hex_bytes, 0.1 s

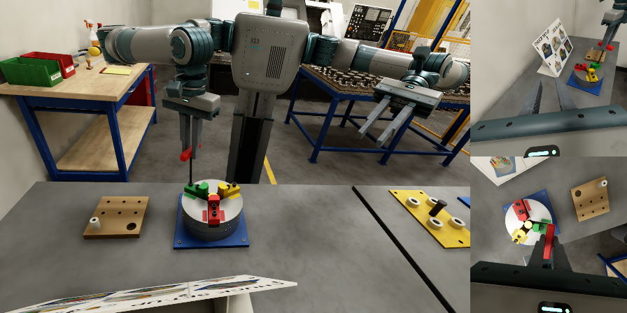R -79 340 507, 0 100 0, -93 0 37, 17. L 343 215 458, -63 54 -55, -66 1 75, 32. Base. Camera 567, 7 56 83, 99 -12 0

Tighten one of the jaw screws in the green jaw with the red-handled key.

7F88038017FE80BAA0FFF800800800800800800BF0800800800
